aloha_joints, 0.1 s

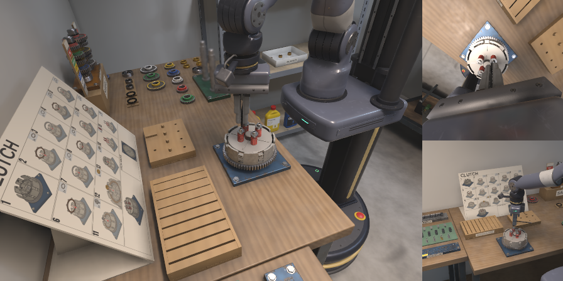R joints -26 26 91 0 63 -36, 438 184 1017, 1 0 -100, 88 -47 0, 4. Torso joints 525. Base. Camera 635 631 1344, -20 -75 -63, -95 31 -8
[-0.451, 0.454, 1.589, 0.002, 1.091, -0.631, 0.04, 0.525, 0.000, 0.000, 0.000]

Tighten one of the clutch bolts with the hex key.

[-0.450, 0.457, 1.589, 0.005, 1.090, -1.156, 0.00, 0.525, 0.000, 0.000, 0.000]
